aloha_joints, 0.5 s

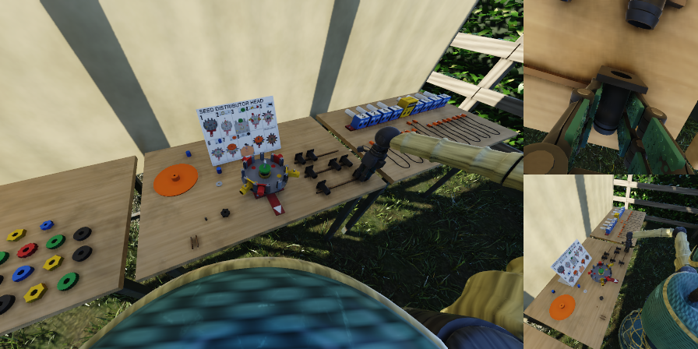R joints 100 73 63 98 90 73 6, 684 -554 834, 0 0 -100, 32 -95 0, 27. Torso joints 646. Base. Head -4 48. Camera 129 -6 1493, 67 -4 -74, -6 -100 0
[1.742, 1.278, 1.108, 1.717, 1.576, 1.270, 0.103, 0.24, 0.646, 0.000, 0.000, 0.000, -0.064, 0.838]

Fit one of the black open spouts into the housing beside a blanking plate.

[1.794, 1.289, 1.120, 1.765, 1.586, 1.330, 0.136, 0.15, 0.646, 0.000, 0.000, 0.000, -0.064, 0.838]
